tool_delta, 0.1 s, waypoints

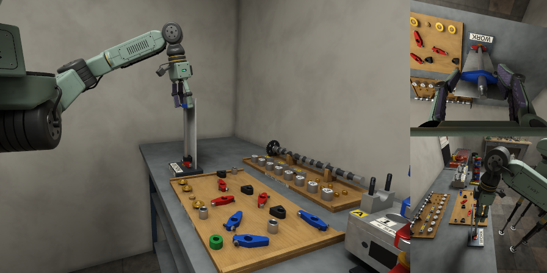R -78 49 838, 14 99 9, -51 0 86, 76. Base. Camera 327, 0 21 98, 100 0 0

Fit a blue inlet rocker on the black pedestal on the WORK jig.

R512500555500462500496 B500500500
